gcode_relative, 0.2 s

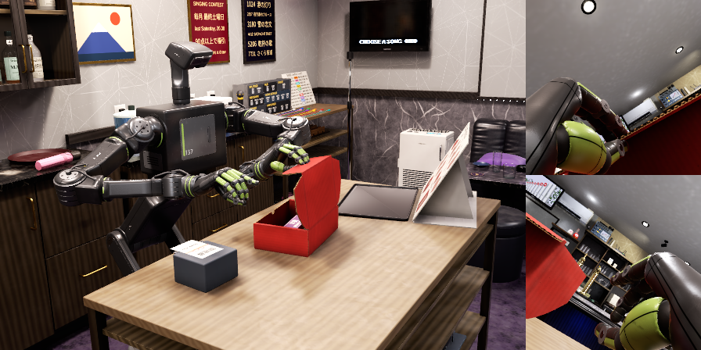R 569 -262 180, 84 21 -50, 49 12 87, 29, tips 15 29 124, 21 95 127, 4 51 125, -13 53 122, -28 54 109. L 586 -41 227, 98 8 -17, -17 -1 -99, 0, tips 16 -39 124, 22 -52 125, 5 -54 127, -13 -53 122, -25 -49 109. Base. Camera 1537 -1261 592, -65 72 -25, 75 67 -3

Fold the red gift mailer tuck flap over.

T1 G91 G1 X0.0 Y0.0 Z0.0 A0.0 B0.0 C0.0 S29.5
T1 M100 (thumb) -0.4 3.8 0.0
T1 M100 (index) -0.1 1.9 0.0
T1 M100 (little) 0.6 -1.1 0.2
T2 G91 G1 X0.0 Y0.0 Z0.0 A0.0 B0.0 C0.0 S0.6
T2 M100 (thumb) -2.9 22.7 14.4
T2 M100 (index) 1.7 -11.8 6.0
T2 M100 (middle) 0.7 -10.2 6.2
T2 M100 (ring) -0.4 -5.4 2.2
